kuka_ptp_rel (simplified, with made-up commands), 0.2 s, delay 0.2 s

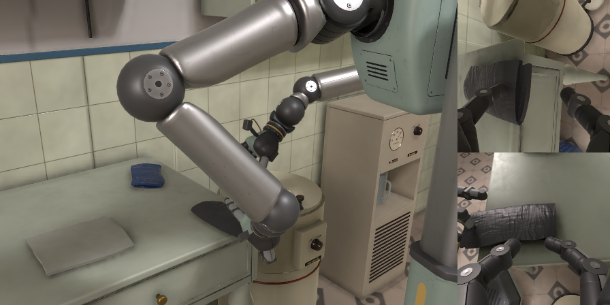R joints 60 2 -95 83 -36 -1 141, 355 288 928, -21 74 -64, 96 28 1, 27, tips 0 -25 145, 23 103 129, 0 20 146, -23 103 129. L joints -25 75 -84 122 64 -7 58, 193 309 851, 73 -21 -65, -68 -19 -71, 62, tips 0 42 145, 23 -102 129, 0 -38 146, -23 -101 130. Torso joints 847. Camera -634 701 1393, 87 -34 -34, -37 -93 0

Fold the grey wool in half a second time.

R: PTP_REL {A1 -1.51, A2 -2.90, A3 -0.72, A4 -3.94, A5 0.90, A6 0.28, A7 -1.21}
R: GRIP(28.1)
L: PTP_REL {A1 0.02, A2 -0.10, A3 0.02, A4 0.06, A5 -0.01, A6 -0.12, A7 -0.16}
L: GRIP(62.1)
